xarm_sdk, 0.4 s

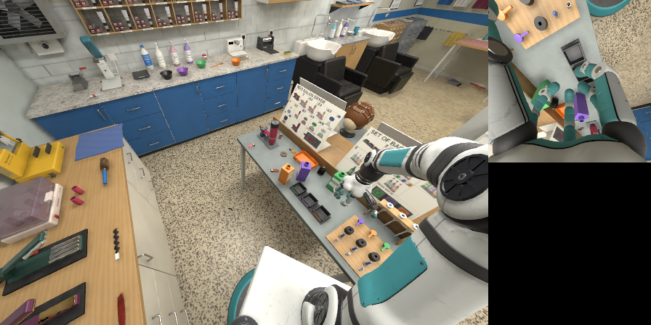R 520 -39 240, -1 0 -100, 42 91 -1, 93, tips 0 -119 127, 25 -8 147, 14 18 147, -14 18 146, -25 -8 147. Base. Head 25 50. Camera 14 225 903, 58 27 -77, 42 -91 0
arm.set_servo_cartesian([519.8, -38.6, 239.7, -179.7, -0.2, 155.2])
arm.set_gripper_position(502)
arm.move_thumb(0.0, -118.6, 127.1)
arm.move_index(25.3, -8.1, 147.0)
arm.move_middle(13.7, 18.3, 146.6)
arm.move_ring(-13.6, 18.1, 146.3)
arm.move_little(-25.0, -8.4, 146.6)
base.move(0.0, 0.0, 0.0)
head.move(25.1, 50.0)

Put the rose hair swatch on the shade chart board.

arm.set_servo_cartesian([516.9, -44.2, 240.9, -180.0, -0.3, 155.2])
arm.set_gripper_position(503)
arm.move_thumb(0.0, -118.6, 127.4)
arm.move_index(25.2, -8.1, 147.0)
arm.move_middle(13.6, 18.0, 146.4)
arm.move_ring(-13.5, 17.8, 146.2)
arm.move_little(-24.9, -8.5, 146.7)
base.move(15.2, 17.4, 0.0)
